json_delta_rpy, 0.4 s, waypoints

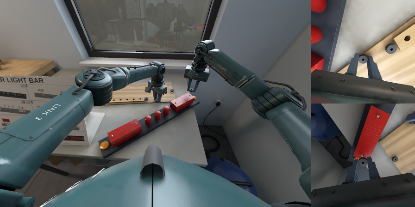R 569 -213 114, 0 0 -100, 40 92 0, 23. L 582 -20 23, 0 0 -100, 75 66 0, 23. Base. Head -1 46. Camera 110 -2 474, 70 -1 -72, -2 -100 0

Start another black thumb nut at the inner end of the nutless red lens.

{"right": {"position": {"x": -2.0, "y": -2.0, "z": -4.0}, "rotation": {"roll": 0.0, "pitch": 0.0, "yaw": 14.0}, "grip": 0.16}, "left": {"position": {"x": 0.0, "y": 0.0, "z": 15.0}, "rotation": {"roll": 0.0, "pitch": 0.0, "yaw": 0.4}, "grip": 0.15}, "base": {"forward": -0.1, "left": -0.1, "turn_left": 0.0}}
